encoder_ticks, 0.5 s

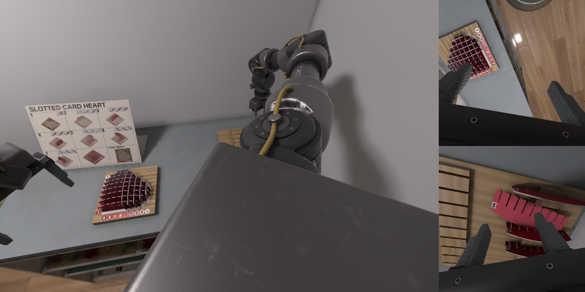R joints 69 94 -103 63 -63 11 -87, 193 -812 127, -9 -5 -99, -49 -87 9, 63. L joints 135 -11 -121 95 -45 40 -160, 454 -56 394, 0 0 -100, 0 100 0, 110. Torso joints 857. Base. Head -66 49. Camera 83 -72 730, 27 -60 -75, -91 -41 0
2835,3113,875,2765,1332,2174,1053,63,3579,1919,667,3127,1541,2505,232,110,857,0,0,2048,1302,2605

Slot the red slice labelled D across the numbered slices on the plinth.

2823,3109,857,2773,1370,2198,1544,63,3579,1919,667,3127,1541,2505,232,110,857,0,0,2048,1303,2605
